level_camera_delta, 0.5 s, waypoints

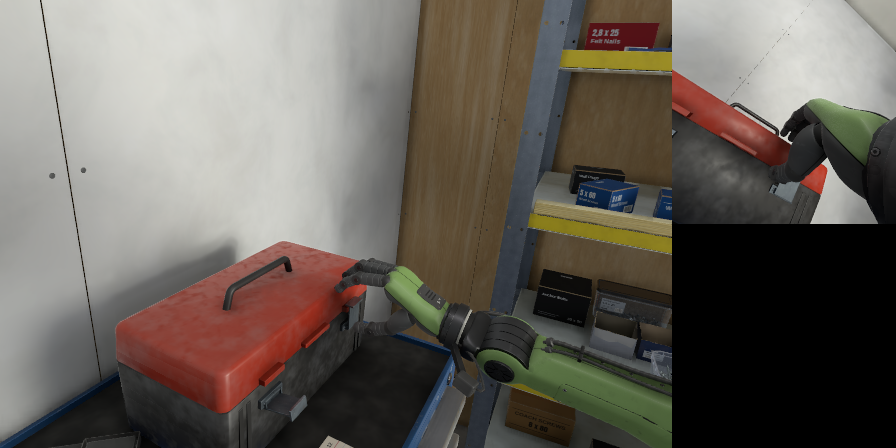R 41 341 597, -78 46 43, -41 -89 23, 52, tips 15 14 124, 21 81 126, 4 80 125, -13 81 121. Camera 489, 1 33 94, 100 -4 0

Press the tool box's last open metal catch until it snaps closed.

R466537420504506508501t500499500i500500500m500500500r500500500
